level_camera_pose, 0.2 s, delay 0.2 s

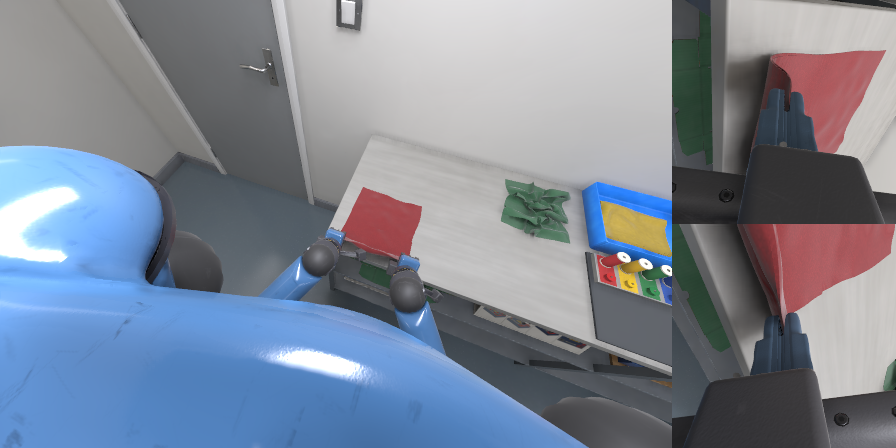R 208 683 234, 24 77 60, 29 -64 71, 2. L 13 683 312, 24 77 60, 28 -64 71, 2. Base. Camera 1564, 0 88 47, 100 0 0
R552671308524577560529436571002 L503671328524577560528436571002 B500500500

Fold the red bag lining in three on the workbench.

R561657329515591538534459585000 L512657349515591538534459585000
